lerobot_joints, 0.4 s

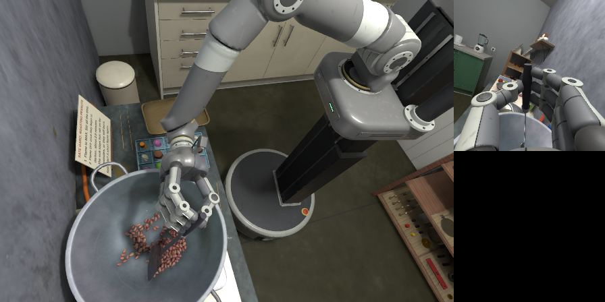R joints -5 64 8 94 -49 -111 125, 582 378 425, -6 98 18, 93 -1 37, 9, tips 0 -22 175, 30 11 177, 0 11 178, -30 11 177. Torso joints 956. Base. Camera 615 505 950, -21 -47 -86, -98 11 18
{"j1.pos": -4.5, "j2.pos": 64.4, "j3.pos": 8.3, "j4.pos": 94.0, "j5.pos": -49.0, "j6.pos": -110.7, "j7.pos": 124.9, "grip.pos": 6, "thumb_x.pos": 0.0, "thumb_y.pos": -21.9, "thumb_z.pos": 175.3, "index_x.pos": 30.3, "index_y.pos": 10.8, "index_z.pos": 177.3, "middle_x.pos": 0.0, "middle_y.pos": 10.7, "middle_z.pos": 177.6, "ring_x.pos": -30.3, "ring_y.pos": 10.7, "ring_z.pos": 177.4, "t1.pos": 955.8, "forward.pos": 0.0, "left.pos": 0.0, "turn_left.pos": 0.0}

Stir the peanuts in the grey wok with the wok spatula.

{"j1.pos": -4.4, "j2.pos": 55.4, "j3.pos": 8.7, "j4.pos": 103.4, "j5.pos": -51.0, "j6.pos": -106.9, "j7.pos": 131.0, "grip.pos": 0, "thumb_x.pos": 0.0, "thumb_y.pos": 7.0, "thumb_z.pos": 161.3, "index_x.pos": 30.3, "index_y.pos": -5.0, "index_z.pos": 169.8, "middle_x.pos": 0.0, "middle_y.pos": -6.9, "middle_z.pos": 169.0, "ring_x.pos": -30.3, "ring_y.pos": -2.4, "ring_z.pos": 171.8, "t1.pos": 955.8, "forward.pos": 0.0, "left.pos": 0.0, "turn_left.pos": 0.0}
